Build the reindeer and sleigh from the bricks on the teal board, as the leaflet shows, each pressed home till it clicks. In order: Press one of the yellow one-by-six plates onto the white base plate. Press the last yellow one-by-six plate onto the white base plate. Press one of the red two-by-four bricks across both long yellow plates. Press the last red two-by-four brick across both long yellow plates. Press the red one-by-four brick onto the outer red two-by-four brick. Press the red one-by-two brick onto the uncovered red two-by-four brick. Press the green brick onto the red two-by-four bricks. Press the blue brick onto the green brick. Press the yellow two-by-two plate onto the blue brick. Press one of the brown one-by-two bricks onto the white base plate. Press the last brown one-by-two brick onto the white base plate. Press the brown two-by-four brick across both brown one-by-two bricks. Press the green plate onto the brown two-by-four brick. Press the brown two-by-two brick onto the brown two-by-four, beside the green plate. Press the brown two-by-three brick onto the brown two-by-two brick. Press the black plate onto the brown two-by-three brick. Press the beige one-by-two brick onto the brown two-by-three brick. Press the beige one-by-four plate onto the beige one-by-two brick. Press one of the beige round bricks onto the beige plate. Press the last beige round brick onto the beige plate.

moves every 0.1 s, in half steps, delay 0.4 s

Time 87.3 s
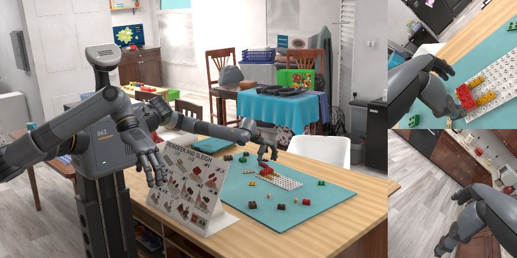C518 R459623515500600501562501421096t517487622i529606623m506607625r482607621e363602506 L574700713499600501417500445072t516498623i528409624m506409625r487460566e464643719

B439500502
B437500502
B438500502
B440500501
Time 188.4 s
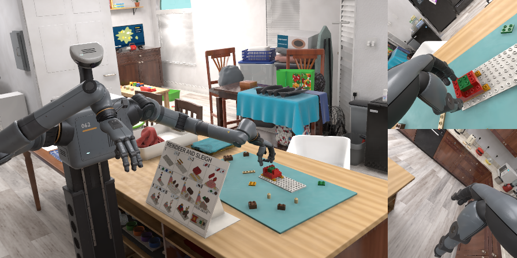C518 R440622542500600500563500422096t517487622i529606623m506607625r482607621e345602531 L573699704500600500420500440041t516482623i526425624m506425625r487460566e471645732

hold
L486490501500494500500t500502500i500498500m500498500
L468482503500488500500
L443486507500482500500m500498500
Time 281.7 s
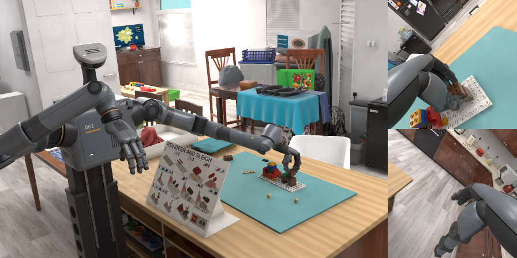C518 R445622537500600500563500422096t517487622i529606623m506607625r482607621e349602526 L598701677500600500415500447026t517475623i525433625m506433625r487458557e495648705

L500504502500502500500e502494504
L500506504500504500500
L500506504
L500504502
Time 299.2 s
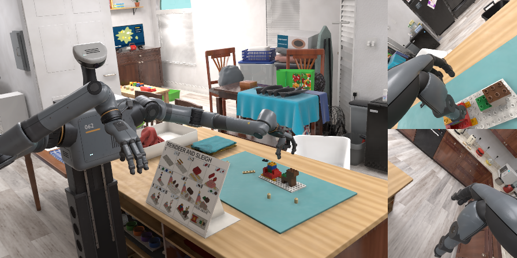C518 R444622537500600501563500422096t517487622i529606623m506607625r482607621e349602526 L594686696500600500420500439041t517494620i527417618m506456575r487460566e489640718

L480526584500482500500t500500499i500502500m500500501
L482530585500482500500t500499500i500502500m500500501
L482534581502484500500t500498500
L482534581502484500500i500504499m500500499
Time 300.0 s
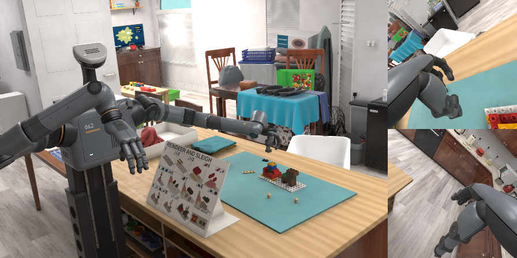C518 R444622537500600500563500423096t517487622i529606623m506607625r482607621e349602526 L585697734500600500439500421017t517477608i526431609m506456575r487460566e479642726

L487540549500488500500
L493534535500492500500
L494530520500494500500
L497524510
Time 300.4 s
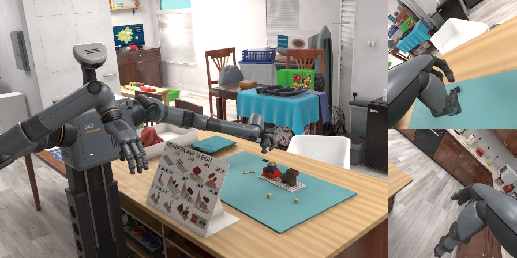C518 R444622537500600500563500423096t517487622i529606623m506607625r482607621e349602526 L581707753500600500450500414014t517475607i526433608m506456575r487460566e478644725

L500512504502498500500
hold
hold
hold
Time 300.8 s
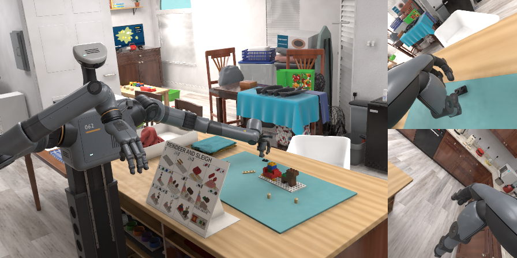C518 R445622537500600500563500422096t517487622i529606623m506607625r482607621e349602526 L579714759499600499455499411015t517476608i526431609m506456575r487460567e480646723

L502512498500502498500
L504526496500504498500
L502528496
L500522498
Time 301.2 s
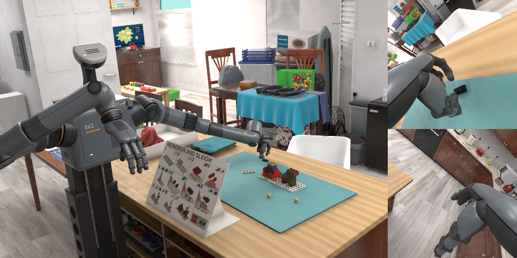C518 R444622537500600500563500422096t517487622i529606623m506607625r482607621e349602526 L579715760499600500456500410015t517476608i526431609m506456575r487460567e481647722

L500512500
hold
hold
L498500500t500497500i500502500
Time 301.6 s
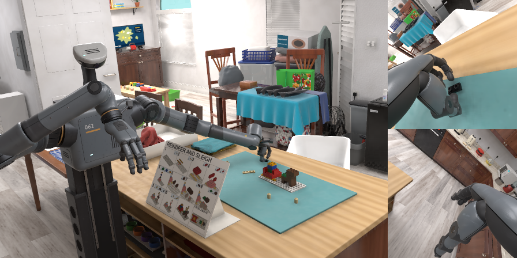C518 R445622537500600500563500422096t517487622i529606623m506607625r482607621e349602526 L580721759500600500454500411015t517476608i526431609m506456575r487460567e482649719

Lt500495500i500505500
hold
Li500505500
Li500505500
Lt500499500i500505500
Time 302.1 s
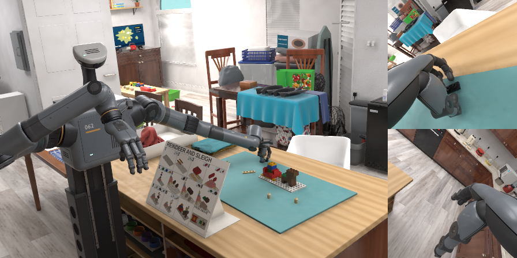C518 R444622537500600500563500422096t517487622i529606623m506607625r482607621e349602526 L580721759500600500454500411015t517475608i526432609m506456575r487460567e482649719

Lt500498500i500505500
Lt500497500i500505500
Lt500499500i500499500
L500502500t501496498i500505497m500500499r500500499
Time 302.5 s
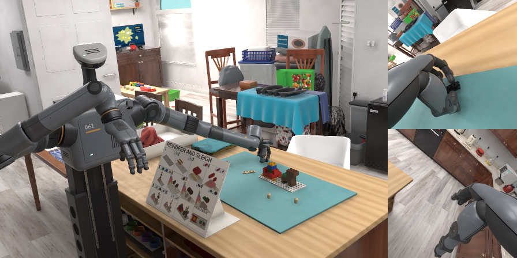C518 R444622537500600500563500422096t517487622i529606623m506607625r482607621e349602526 L580721759500600500454500411006t518471608i525439609m506456575r487460567e482649719

Lt501490495i499510494m500500497r500500497
L500504500t502485492i499515491
Lt502486493m500500497r500500497
Lt503484493i499516491m500500497r500500497
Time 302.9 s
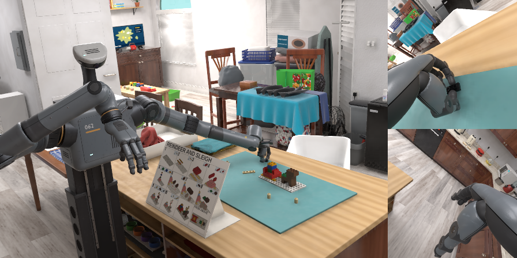C518 R444622537500600500563500422096t517487622i529606623m506607625r482607621e349602526 L580721759500600500454500411003t518469608i525442609m506456575r487460567e482649719

Lm500500497r500500497
Lm500500497r500500497
Li499516490m500500497r500500497
hold
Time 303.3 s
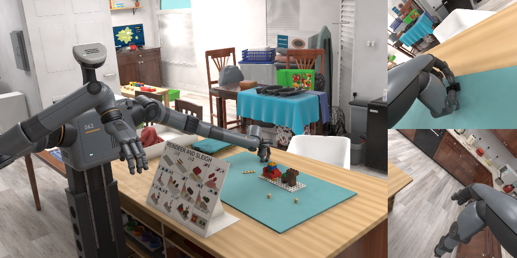C518 R444622537500600500563500422096t517487622i529606623m506607625r482607621e349602526 L580721759500600500454500411003t517468607i525442609m506456571r487460563e482649719

Lm500500497r500499498
hold
L500490496500504500500
L501472492500508500500m500499498r500499499
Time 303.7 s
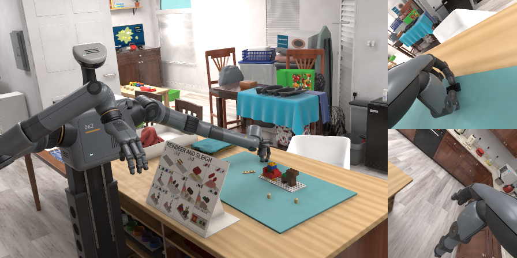C518 R444622537500600500563500423096t517487622i529606623m506607625r482607621e349602526 L580721759500600500454500411003t517468608i525443609m506456567r487460559e482649719

L506458476500520500500
L510454459500530502500
L511458449500536502500r500499499
L514466443498538500500
L516470441498538500500
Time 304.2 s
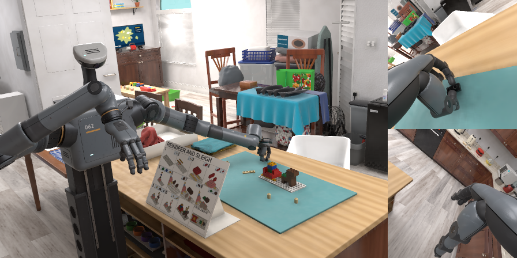C518 R445622537500600500563500422096t517487622i529606623m506607625r482607621e349602526 L580719758500600500451500413003t517468608i525443609m506456565r487459557e480648721

L516472441500536500500
L516474441500536500500
L514476441498538500500e501480510
L514478441498538500500e503478508
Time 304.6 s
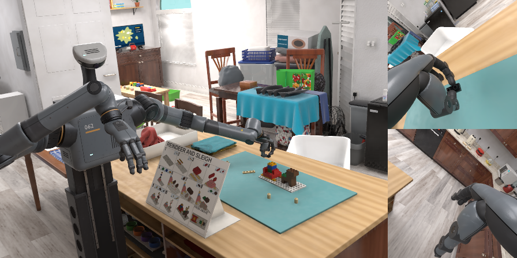C518 R444622537500600500563500422096t517487622i529606623m506607625r482607621e349602526 L583709746500600500428500431003t517469608i525443609m506455563r486457556e475644728

L514480441498536500500
L514480439500536502500
L514480439500538500500t504483491
L514482439498538500500
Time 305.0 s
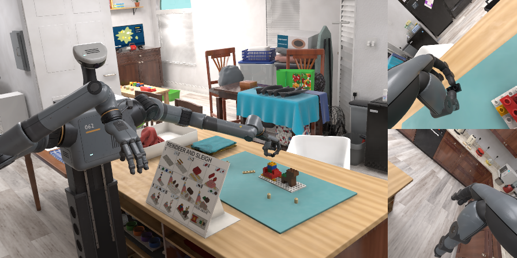C518 R444622537500600500563500422096t517487622i529606623m506607625r482607621e349602526 L586703733500600500411500454003t516469608i525444609m506455563r486457556e475640730

L514484441498536500500
L516482439500536500500
L514484439500536500500
L516486439498538500500
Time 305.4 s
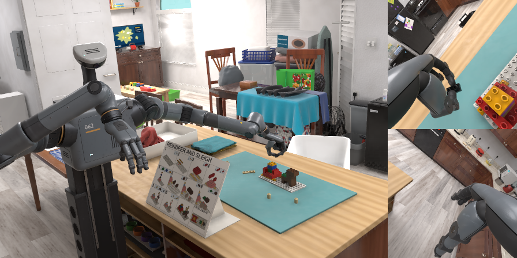C518 R445622537500600500563500422096t517487622i529606623m506607625r482607621e349602526 L589699721500600501403500478003t516469608i525444609m506455563r486457556e476637730

L514488439498538502500
L514486439500536500500
L514490439500536500500
L514490437500538500500
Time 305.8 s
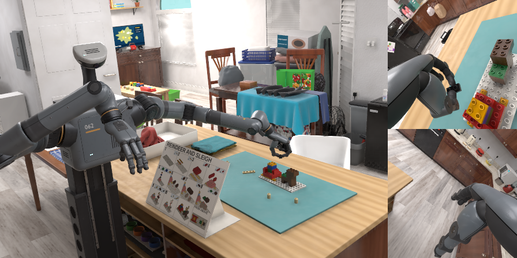C518 R444622537500600500563500422096t517487622i529606623m506607625r482607621e349602526 L593696708500600500400500506003t516469608i525444609m506455563r486457556e481635728

L514492437500538500500
L514496439500538500500
L514500439500536500500
L514508441500534502500
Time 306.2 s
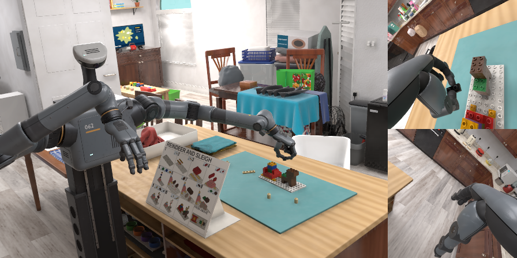C518 R444622537500600500563500422096t517487622i529606623m506607625r482607621e349602526 L596693694500600500406500534003t516469608i525444609m506455563r486457556e487633723

L513516447498534502500
L507522465498524500500
L504524484500512498500
L500514496500506500500
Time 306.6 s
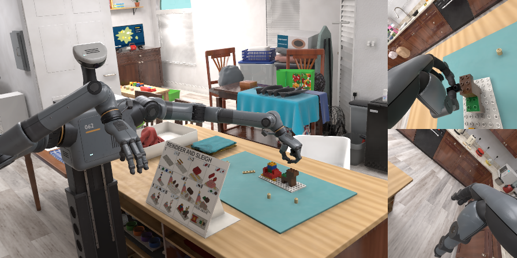C518 R444622537500600500563500422096t517487622i529606623m506607625r482607621e349602526 L599693679500600501422500562002t516469608i525444609m506455563r486457556e496636712

L498504500500502500500
hold
hold
L502500500506498503500t505483490i499514491
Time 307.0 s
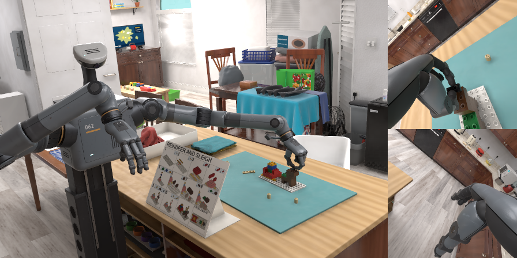C518 R445622537500600500563500422096t517487622i529606623m506607625r482607621e349602526 L601697672500600500432500573003t516469608i525444609m506455563r486457556e499638705

L502500500513496507500
L502500498515496510500
L502500500515496510500
L502500500510498505500
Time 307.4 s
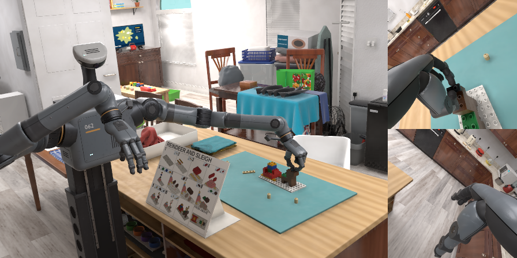C518 R444622537500600500563500422096t517487622i529606623m506607625r482607621e349602526 L601697672500600500433500574003t516469608i525444609m506455563r486457556e499638705

hold
L500502500
hold
hold
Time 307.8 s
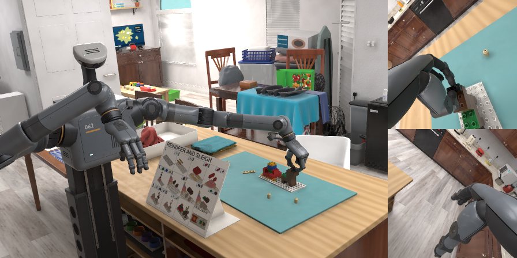C518 R445622537500600500563500422096t517487622i529606623m506607625r482607621e349602526 L601698672493599510431488571003t516469608i525444609m506455563r486457556e502637701

hold
L500502500500502500500
L500504500
L500506500500502500500
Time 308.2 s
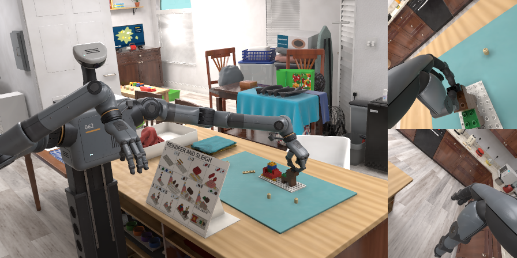C518 R444622537500600500563500422096t517487622i529606623m506607625r482607621e349602526 L601698672493599512431487571003t516469608i525444609m506455563r486457556e503637700

L500506500
L500506500
L500510500
L500512500
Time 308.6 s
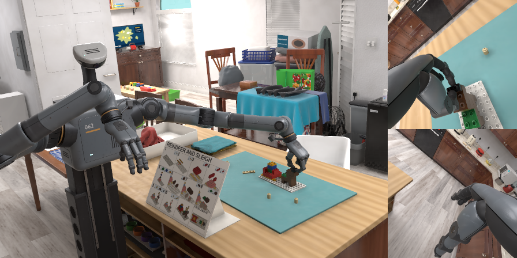C518 R444622537500600500563500422096t517487622i529606623m506607625r482607621e349602526 L602699672493599512432487572003t516469608i525444609m506455563r486457556e503637699

L500514500
hold
hold
L500506502
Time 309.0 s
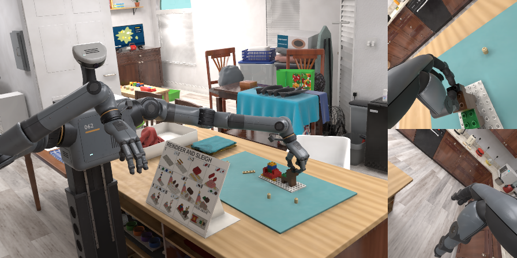C518 R444622537500600500563500423096t517487622i529606623m506607625r482607621e349602526 L602699672493599512432487572003t516469608i525444609m506455563r486457556e503637699

L500504502
Lt506482490i499513492
hold
hold
L500502500t503490495i499507496
